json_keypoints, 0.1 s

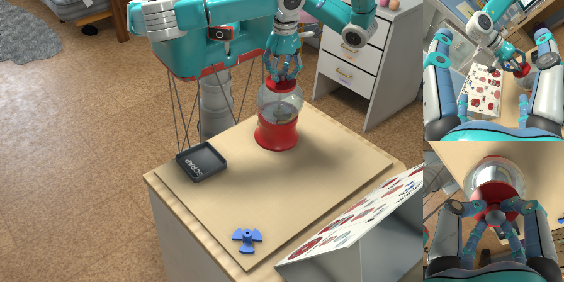R 460 -74 234, 1 0 -100, 41 -91 0, 33, tips 0 -23 123, 22 0 122, 0 24 123, -22 0 123. L 375 118 409, 35 -93 -7, -94 -35 0, 126, tips 0 73 123, 73 0 123, 0 -73 123, -73 0 123. Camera 1170 -707 863, -64 37 -68, 53 85 -4
{"right": {"points": [458.9, -73.6, 354.3, 449.3, -49.4, 234.1, 471.1, -97.9, 234.4], "thumb": [0.0, -22.9, 122.7], "index": [22.4, 0.0, 121.8], "middle": [0.0, 23.7, 123.3], "ring": [-22.2, 0.0, 122.6]}, "left": {"points": [332.6, 230.2, 417.8, 306.7, 92.4, 409.2, 443.3, 144.2, 409.5], "thumb": [0.0, 72.7, 123.1], "index": [72.8, 0.0, 123.1], "middle": [0.0, -72.8, 123.1], "ring": [-72.8, 0.0, 123.1]}}

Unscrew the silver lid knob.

{"right": {"points": [459.1, -74.6, 355.8, 461.8, -47.6, 235.9, 459.7, -101.3, 235.8], "thumb": [0.0, -22.5, 122.7], "index": [20.4, 0.0, 120.8], "middle": [0.0, 24.2, 123.4], "ring": [-22.7, 0.0, 123.2]}, "left": {"points": [332.5, 230.3, 417.9, 306.6, 92.5, 409.3, 443.2, 144.2, 409.6]}}
